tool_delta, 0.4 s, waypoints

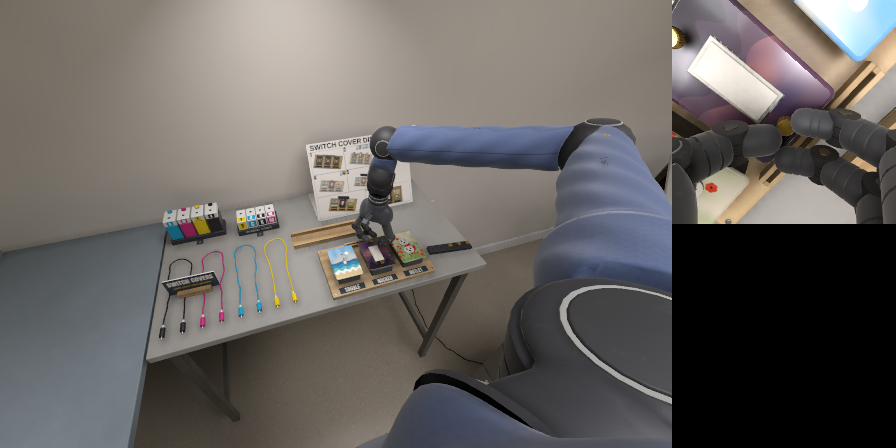R 124 717 676, -1 100 0, -80 -1 60, 0, tips 0 -13 159, 15 14 161, -15 4 157. Base. Head -32 43. Camera 1638, 0 69 73, 100 0 0

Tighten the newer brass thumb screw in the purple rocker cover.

R503495500500499587500t500507496i500493496m500500500
